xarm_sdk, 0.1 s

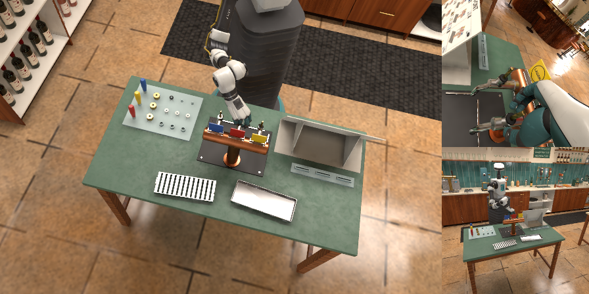R 546 -307 229, 3 3 -100, 90 43 4, 32, tips 15 23 124, 23 70 125, 6 70 125, -10 41 63, -22 41 56. Base. Camera 1274 -680 1552, -42 17 -89, 27 96 6
arm.set_servo_cartesian([545.9, -306.8, 228.7, 177.8, -0.8, 115.4])
arm.set_gripper_position(279)
arm.move_thumb(15.1, 23.4, 124.4)
arm.move_index(23.3, 69.9, 125.2)
arm.move_middle(5.8, 69.9, 125.2)
arm.move_ring(-9.7, 40.8, 63.2)
arm.move_little(-21.6, 40.6, 56.3)
base.move(0.0, 0.0, 0.0)

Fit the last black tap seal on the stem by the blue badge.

arm.set_servo_cartesian([545.8, -306.1, 241.8, 177.8, -0.8, 115.4])
arm.set_gripper_position(278)
arm.move_thumb(14.7, 24.1, 124.5)
arm.move_index(23.4, 70.7, 125.4)
arm.move_middle(5.7, 70.1, 125.2)
arm.move_ring(-9.7, 40.0, 64.9)
arm.move_little(-21.5, 40.6, 57.7)
